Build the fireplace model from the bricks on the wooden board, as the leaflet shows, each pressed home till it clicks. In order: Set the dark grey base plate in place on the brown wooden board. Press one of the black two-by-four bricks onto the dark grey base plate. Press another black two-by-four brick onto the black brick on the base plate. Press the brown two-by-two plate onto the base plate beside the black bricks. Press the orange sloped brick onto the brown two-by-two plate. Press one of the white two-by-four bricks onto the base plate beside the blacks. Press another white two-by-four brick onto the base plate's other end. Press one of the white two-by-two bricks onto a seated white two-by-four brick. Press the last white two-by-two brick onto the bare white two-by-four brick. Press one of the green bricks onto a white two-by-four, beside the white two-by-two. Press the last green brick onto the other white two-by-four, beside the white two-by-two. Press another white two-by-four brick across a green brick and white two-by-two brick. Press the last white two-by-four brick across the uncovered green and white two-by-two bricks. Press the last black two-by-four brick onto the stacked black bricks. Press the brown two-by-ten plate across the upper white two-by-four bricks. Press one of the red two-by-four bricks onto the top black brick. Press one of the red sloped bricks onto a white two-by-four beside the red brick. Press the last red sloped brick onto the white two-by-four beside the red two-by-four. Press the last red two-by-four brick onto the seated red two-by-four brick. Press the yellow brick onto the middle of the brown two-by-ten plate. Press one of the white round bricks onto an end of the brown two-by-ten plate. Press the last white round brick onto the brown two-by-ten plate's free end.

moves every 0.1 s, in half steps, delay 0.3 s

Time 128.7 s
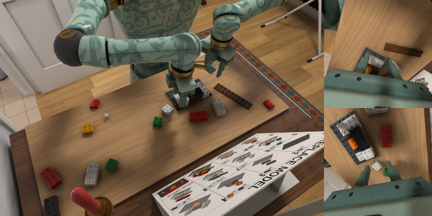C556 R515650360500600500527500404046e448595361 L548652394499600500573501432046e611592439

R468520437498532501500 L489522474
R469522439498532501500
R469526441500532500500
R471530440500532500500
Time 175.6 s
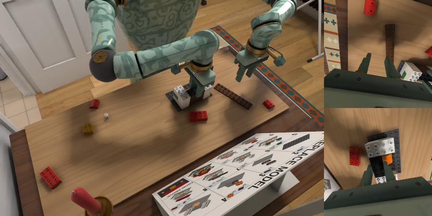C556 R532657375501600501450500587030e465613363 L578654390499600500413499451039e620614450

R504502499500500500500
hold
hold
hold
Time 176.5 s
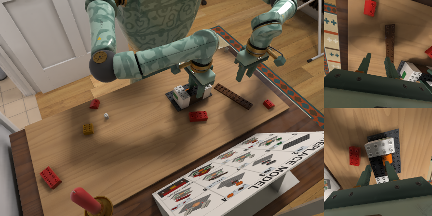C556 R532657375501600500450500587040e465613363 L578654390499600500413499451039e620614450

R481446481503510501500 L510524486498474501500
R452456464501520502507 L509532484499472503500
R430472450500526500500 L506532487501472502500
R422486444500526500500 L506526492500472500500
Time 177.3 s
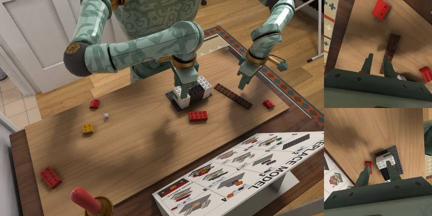C556 R515644364501600501469500595046e450605361 L579661387499600500432499426029e618616450

R419510441498526501500
R419510441498526501500
R419510441501526502500
R419512443501528502500
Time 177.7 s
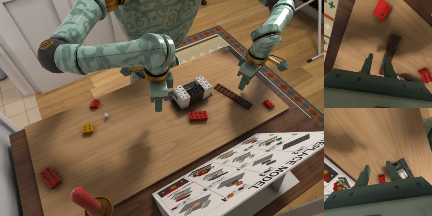C556 R496644351501600500489500599046e432605364 L579661387499600499433499426029e619616450

R419514443499528503500
R419516441499526503500
R419518441498526501500
R419518443498526501500
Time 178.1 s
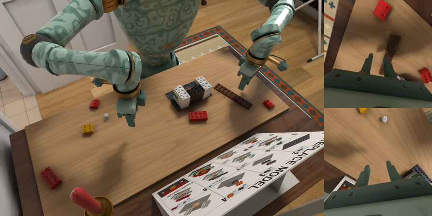C556 R477646339501600500510500599046e419605369 L579661387499600499433498426029e619616450

R419518443501526502500
R419520443501528502500
R419522443498528501500
R419524443498526501500
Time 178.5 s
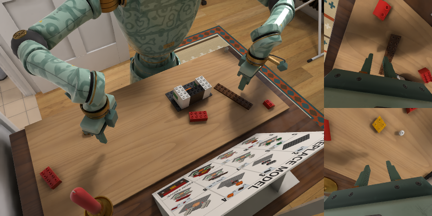C556 R458650326501600500530500595046e410605374 L579661387499600499433498426029e619616450

R422528444499526503500
R424532446499526503500
R438532456499526503500
R455530467498526501500
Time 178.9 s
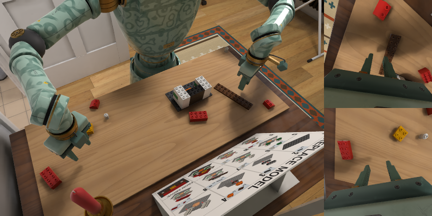C556 R439654313501600500549500587046e408605376 L579661387499600499433498426029e619616450

R476520481498518501500
hold
R506504498
hold
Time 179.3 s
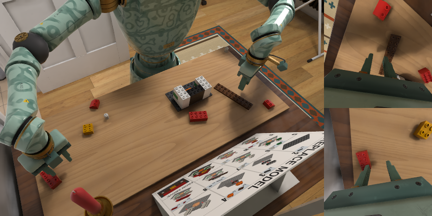C556 R426661305500600500565500576046e410607375 L579661387499600499433499426029e619616450

hold
hold
L503506497
R504500501 L505508496
L505508496
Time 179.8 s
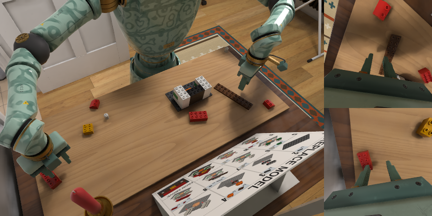C556 R426661304500600499566501575046e410608374 L579661387499600499433499426029e619616450

hold
hold
hold
B500496500
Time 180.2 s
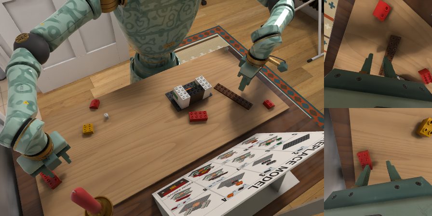C556 R426661304500600499566501575046e410608374 L580662386499600499433499426029e618617450

B501486500
R502504499 L501504497 B501476500
B501474500
B501482500
hold
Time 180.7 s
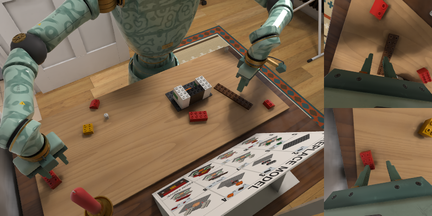C556 R423660302500600499566501575046e408608373 L577662384499600499433498426029e616617448

hold
hold
hold
hold
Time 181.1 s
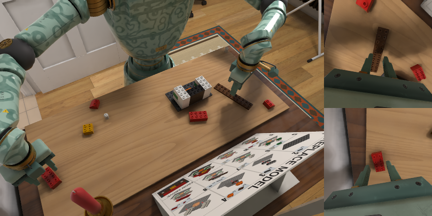C556 R418661299500600499566501575046e402608369 L571662381499600499433499426029e610617444

hold
hold
hold
L502524499
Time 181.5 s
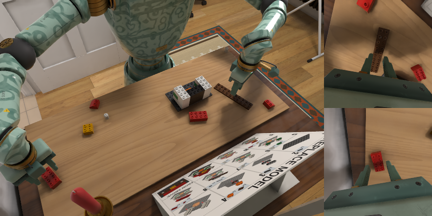C556 R418661299500600499566501575046e402608369 L571662381499600499433499426029e610617444

L501542502502500499500
L500540500
L499526498
L502514499
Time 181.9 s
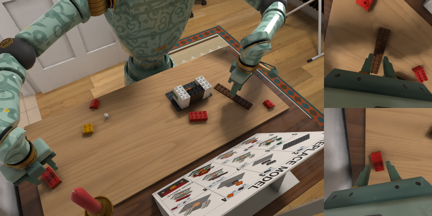C556 R418661299500600499566501575046e402608369 L571665381499600499433499425029e610618445

hold
hold
L501504497501500502471
hold
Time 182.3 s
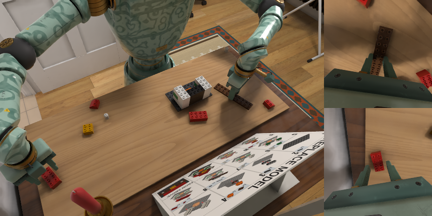C556 R418661299500600499566501575046e402608369 L571669381499600500433500426029e609621445

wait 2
L504502499
L504486499
L502468499500496500500
L499454498500484500500
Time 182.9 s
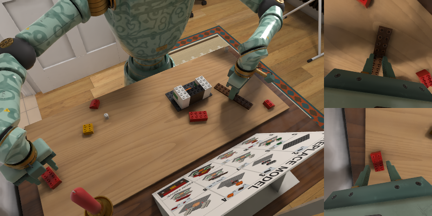C556 R418661299500600499566501575046e402608369 L571669381499600500433499425024e609621445

L495446498500472500500
L489444499500466500500
L483446500501464502500
L477450500501464502500
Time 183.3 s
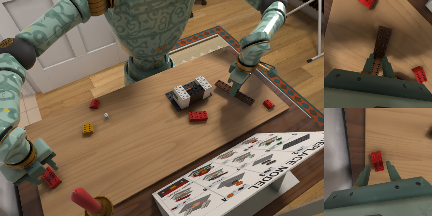C556 R418661299500600499566501575046e402608369 L571662381499600500437499422024e610616444

L470454500500464500500
L464460500500464500500
L458466500501464502500
L449474500501464502500
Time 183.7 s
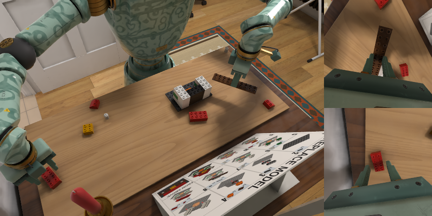C556 R418661299500600499566501575046e402608369 L566649381499600499461499408024e610605442

L445484500500464500500
L443494500498464501500
L443500500499464503500
L443508500501464502500
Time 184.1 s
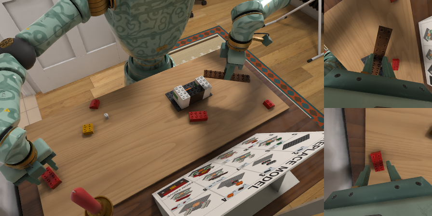C556 R418661299500600499566501575046e402608369 L558642382499600500484499401024e606595438

L443516500500464500500
L445520500498464501500
L448526501499466503500
L456530500501466502500
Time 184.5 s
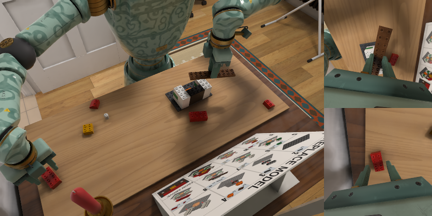C556 R418661299500600499566501575046e402608369 L543640382499600500516500401024e599589433

L466532499500466500500
L481530500498480501500
L496528499
L504518499
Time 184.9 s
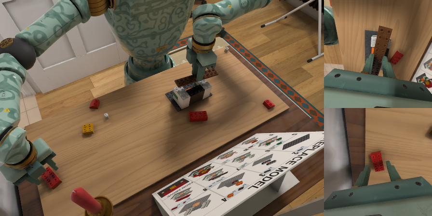C556 R418661299500600499566501575046e402608369 L531645383500600500542500409024e592587427

L504508499501500502500
hold
hold
hold
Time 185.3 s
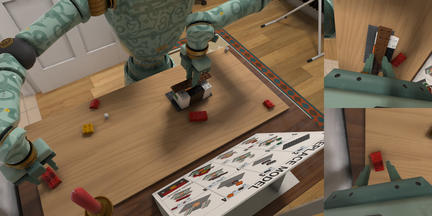C556 R418661299500600499566501575046e402608369 L528650383500600499550499413024e590589426

hold
R503510501 L503508501503500501500
R503518501 L501512502
R502522499 L500514500503500501500
R502522499 L502514499
R502522499 L504524499
